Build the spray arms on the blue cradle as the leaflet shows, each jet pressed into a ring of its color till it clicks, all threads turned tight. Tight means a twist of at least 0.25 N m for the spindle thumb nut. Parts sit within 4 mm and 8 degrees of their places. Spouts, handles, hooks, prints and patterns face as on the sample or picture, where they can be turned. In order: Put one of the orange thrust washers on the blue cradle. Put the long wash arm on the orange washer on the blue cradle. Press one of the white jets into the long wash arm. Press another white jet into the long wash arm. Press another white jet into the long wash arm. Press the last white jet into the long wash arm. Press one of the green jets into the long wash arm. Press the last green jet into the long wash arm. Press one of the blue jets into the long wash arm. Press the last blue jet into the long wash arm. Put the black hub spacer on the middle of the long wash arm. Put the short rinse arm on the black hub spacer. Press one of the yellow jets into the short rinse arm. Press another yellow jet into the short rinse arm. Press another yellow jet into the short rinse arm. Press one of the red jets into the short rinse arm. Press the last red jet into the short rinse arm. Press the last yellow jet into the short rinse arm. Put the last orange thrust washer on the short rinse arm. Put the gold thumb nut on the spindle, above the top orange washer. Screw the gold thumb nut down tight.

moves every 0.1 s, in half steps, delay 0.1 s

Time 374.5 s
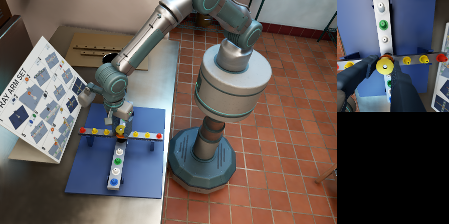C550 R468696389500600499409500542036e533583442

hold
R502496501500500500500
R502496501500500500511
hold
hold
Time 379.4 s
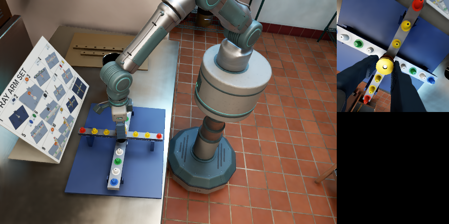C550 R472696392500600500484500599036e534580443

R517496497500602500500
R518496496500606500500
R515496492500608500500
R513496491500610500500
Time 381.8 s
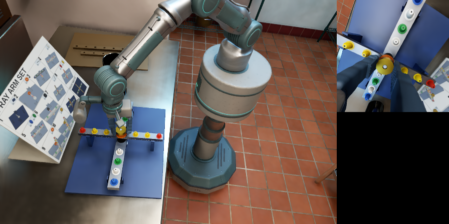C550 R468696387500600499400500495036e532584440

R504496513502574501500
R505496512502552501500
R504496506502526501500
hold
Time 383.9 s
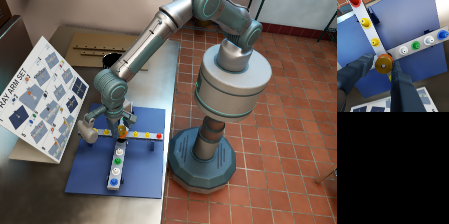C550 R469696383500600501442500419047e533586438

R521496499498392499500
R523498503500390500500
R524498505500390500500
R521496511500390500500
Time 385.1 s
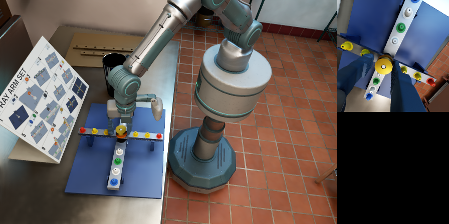C550 R478696388500600500599501511047e537578441

R491496518500390500500
R488498514502390501500
R485498512502392501500
R483498507500394500500
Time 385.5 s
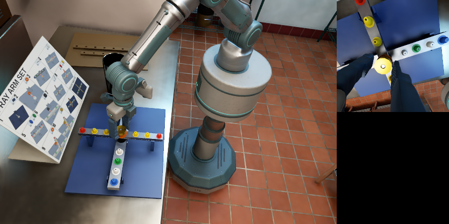C550 R475696392500600500552500585047e536578443

R483496503500400500500
R487496498500416500500
R494496495500436500500
R497498496500462500500
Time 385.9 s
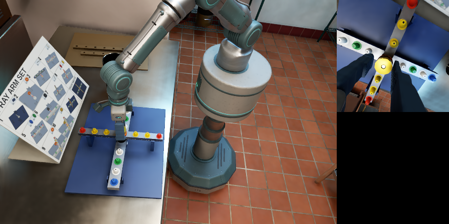C550 R471696393500600500484500599047e534580443

R500498500499484502476
hold
R504496502
hold
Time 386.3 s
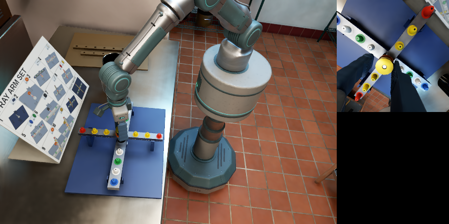C550 R471696392500600500466500594046e534581443

hold
hold
R501496503500502500500
R503496504500516500500
R507496504500534500500
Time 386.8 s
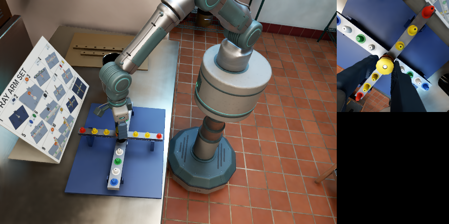C550 R471696392500600500467500594036e534581443

R512496504500560500500
R514496503500584500500
R518496500500600500500
R517496497500606500500
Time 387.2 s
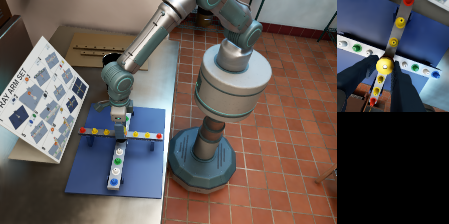C550 R473696392500600500507500600036e535579443

R516496495500608500500
R513496491500608500500
R512496490500610500500
R508496488500610500500
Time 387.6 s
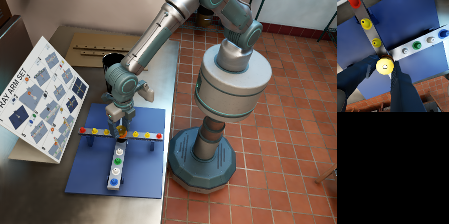C550 R476696390500600500575500566036e536579442

R505496487500610500500
R502496487500610500500
R498496486500610500500
R495496488500610500500
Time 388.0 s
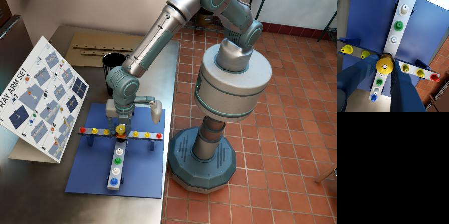C550 R477696387500600500600500501036e537580440

R492496489500610500500
R491496491500610500500
R487496494500608500500
R486496497500608500500
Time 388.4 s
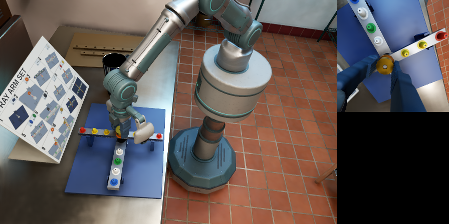C550 R475697384500600500570500429036e536582439

R484496501499610502500
R485496504499610502500
R485496508500610500500
R486496511502610501500
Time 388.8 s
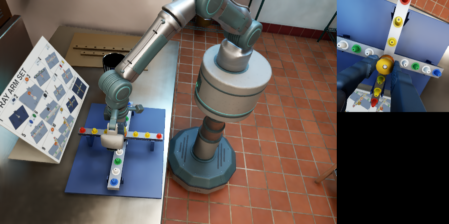C550 R472697383500600500498500400036e534584438

R488496514502610501500
R490496515502608501500
R494496517502608501500
R495496520502608501500
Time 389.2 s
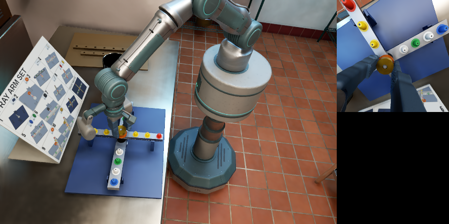C550 R469697385500600499420500440036e532585439

R499496520502606501500
R502496519502602501500
R503496517502584501500
R504496513502564501500
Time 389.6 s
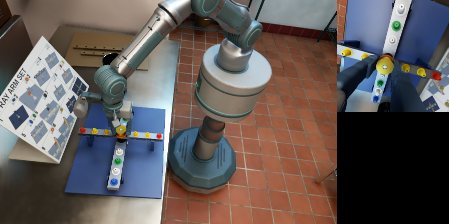C550 R468697388500600499400500504036e532584441

R504496509500538500500
hold
R503496504500502500500
hold
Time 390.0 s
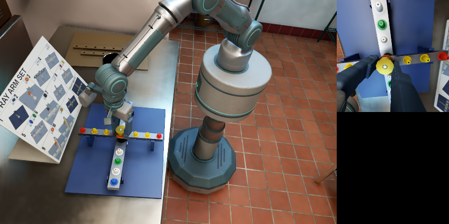C550 R468697390500600499410500543036e532583442

R501496503500500500511
hold
hold
hold
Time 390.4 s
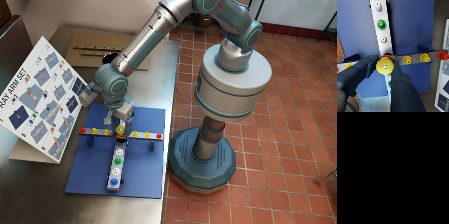C550 R468697390500600499410500544042e532583442

R504496502500498500500
R501496498500484500500
R496496496500464500500
R495498493500438500500
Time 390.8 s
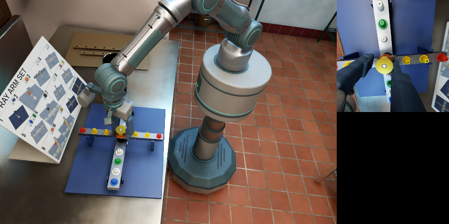C550 R468696390500600500407500537047e532583442

R499498488500418500500
R504496484500402500500
R507496481500394500500
R511498483500392500500
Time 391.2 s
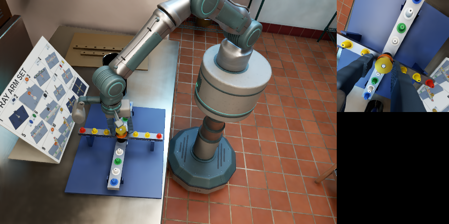C550 R467696386500600500403500475047e532585440

R512498486499392502500
R517496488497390501500
R521496490498390499500
R521496495500390500500
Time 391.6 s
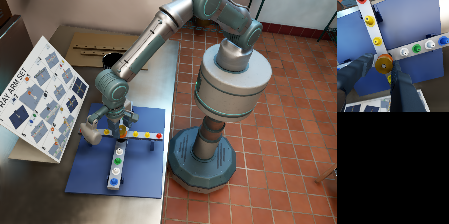C550 R469697383500600500442500419047e533586438

R521498497500392500500
R523496503500392500500
R523496507500390500500
R521496511500390500500
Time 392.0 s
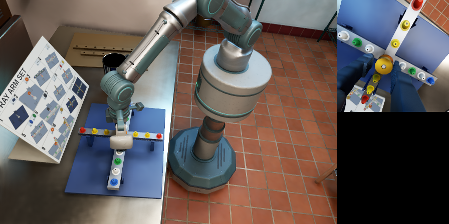C550 R474697383499600500528500404047e535584438

R518498513501392498500
R516498517501392498500
R512496520500390500500
R510496521500390500500
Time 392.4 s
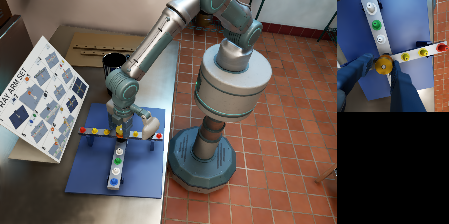C550 R477697385500600500588500453047e537581439

R507496521500390500500
R500498522501392498500
R497496523500392500500
R492498521500390500500
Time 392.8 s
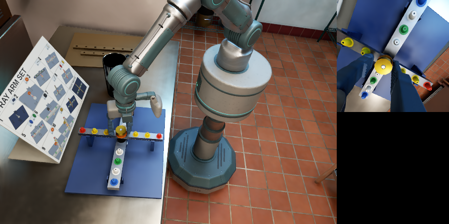C550 R477697390500600500595500531047e537578441

R491496518500390500500
R488498514502390501500
R486496511502392501500
R483496507500394500500
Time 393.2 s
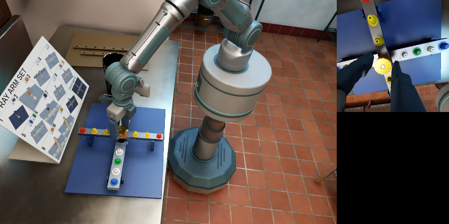C550 R475697393500600500544500590047e536578443

R483496503500398500500
R487498498499416502500
R494498495499436502500
R497498496500462500500
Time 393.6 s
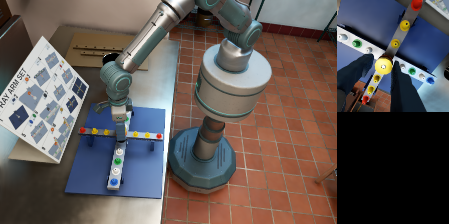C550 R471697393500600500478500598047e534580443

R500496500500486500476
hold
R504496502
hold
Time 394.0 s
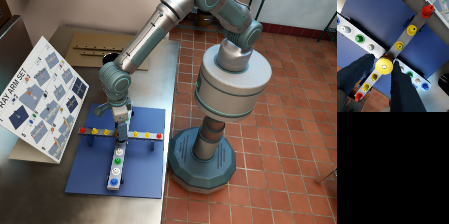C550 R471697392500600500467500594039e534581443

hold
hold
hold
R504496504500514500500
R506496505500534500500
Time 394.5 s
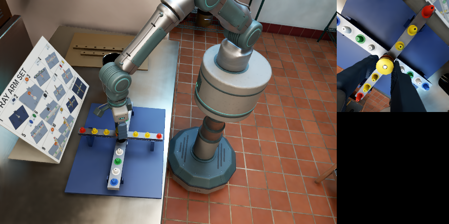C550 R471697392500600500468500595036e534581443

R511496505500560500500
R516496504500584500500
R517496502500600500500
R517496497500606500500
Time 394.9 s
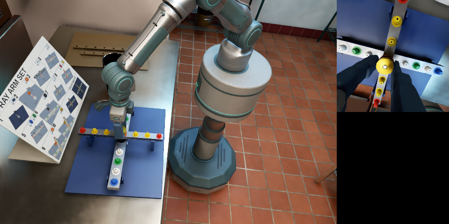C550 R473697392500600500516500599036e535580443

R516496495500608500500
R515496492500610500500
R512496490500610500500
R508496488500610500500
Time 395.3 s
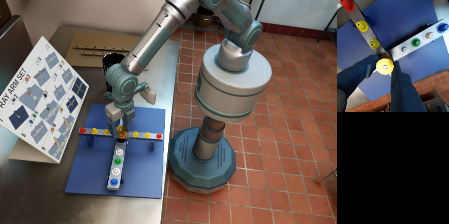C550 R476697390500600500582500558036e536579442

R505496487500610500500
R502496487500610500500
R497496487500610500500
R495496488500610500500
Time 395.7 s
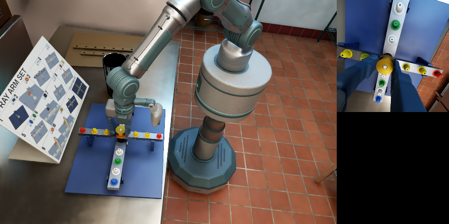C550 R477697387500600500598500481036e537580440

R492496489500610500500
R488496492500610500500
R487496495500610500500
R486496497500608500500
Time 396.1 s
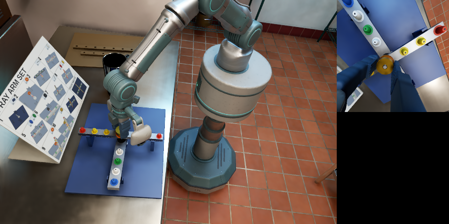C550 R475697384500600500554500416036e536582439

R484496501500608500500
R484496505500610500500
R485496508500610500500
R486496511500610500500
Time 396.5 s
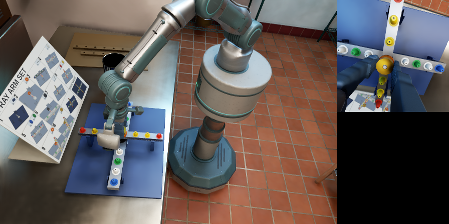C550 R471697383500600500478500403036e534584438

R488496514500608500500
R489496517500608500500
R493496519500610500500
R495496520502610501500
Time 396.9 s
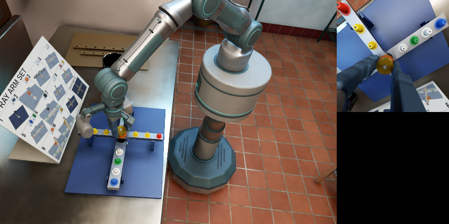C550 R468697385500600499414500448036e532585439

R498496521502606501500
R501496521502600501500
R504496518502584501500
R504496513500564500500
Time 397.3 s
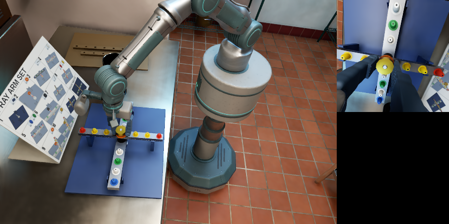C550 R468697388500600499402500521036e532584441

R504496511500538500500
hold
hold
R502496505500498500511
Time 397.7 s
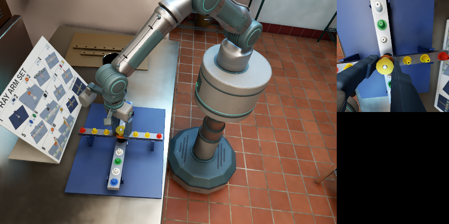C550 R468697390500600499410500544036e532583442

hold
hold
R503498499
hold
